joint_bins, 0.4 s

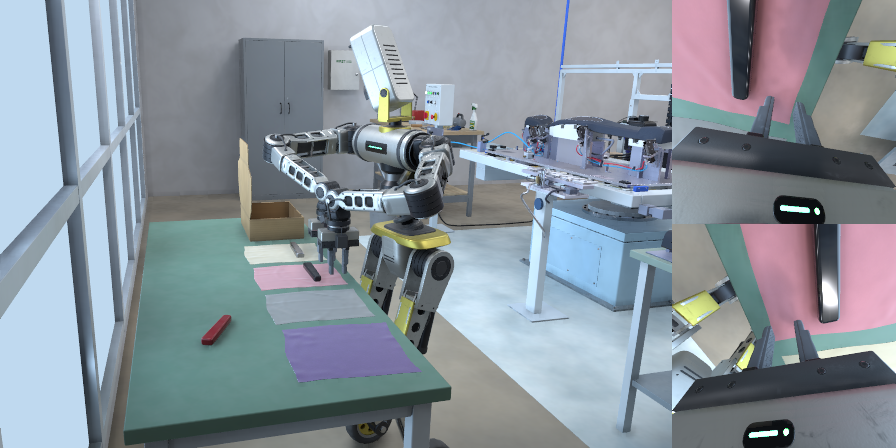R joints 87 6 -111 108 -99 71 -151, 302 29 31, 0 -1 -100, 96 -27 0, 29. L joints 71 46 -94 122 69 -82 -28, 336 150 32, 0 0 -100, -96 27 0, 28. Torso joints 455. Base. Camera 1180 1539 580, -50 -83 -25, -86 51 2

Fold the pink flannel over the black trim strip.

126 128 126 127 124 126 129 66 126 128 127 126 125 130 127 65 128 128 128 128
